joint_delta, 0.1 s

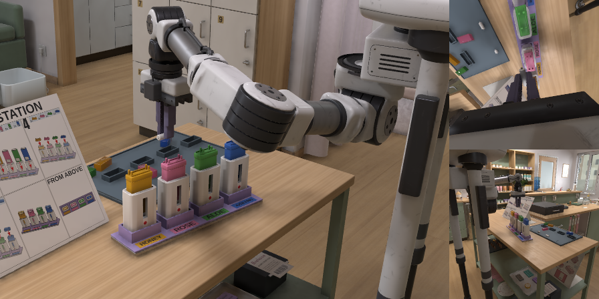R joints -80 101 72 119 -109 -99 68, 619 124 221, 0 0 -100, -93 36 0, 11. Torso joints 663. Base. Camera 18 1185 702, 37 -84 -39, -91 -42 5

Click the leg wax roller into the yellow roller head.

R457515523486500523568489 B500500500
